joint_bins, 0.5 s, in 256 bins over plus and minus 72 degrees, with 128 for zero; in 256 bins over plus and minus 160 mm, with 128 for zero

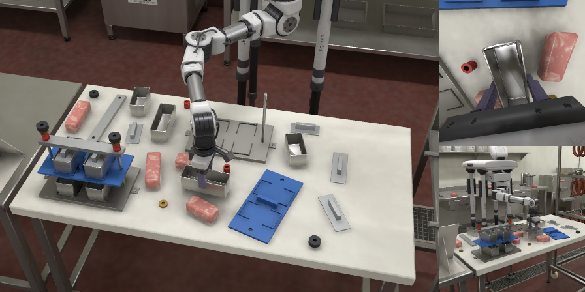R joints 47 93 -95 70 -85 86 -64, 855 -138 857, 0 0 -100, 100 -7 0, 58. Torso joints 606. Base. Camera 2009 178 2140, -70 -16 -69, -22 98 -1

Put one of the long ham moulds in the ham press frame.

131 139 134 136 136 136 168 107 128 128 128 128
